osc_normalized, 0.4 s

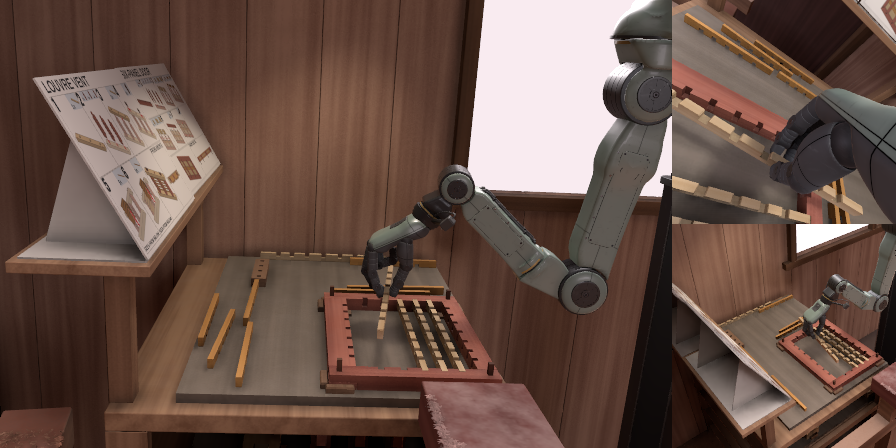R 546 -39 108, 0 -1 -100, 98 -22 0, 6, tips 19 43 149, 31 68 151, 8 69 150, -13 51 68. Base. Camera 764 1267 592, -8 -96 -26, -100 7 5

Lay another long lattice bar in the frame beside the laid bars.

[-0.037, 0.270, -0.116, 0.004, -0.003, 0.269, 1.00, 0.000, 0.000, 0.000, 0.000, 0.000, 0.000, 0.000, 0.000, 0.000, 0.000, 0.000, 0.000, 0.000, 0.000, 0.000]
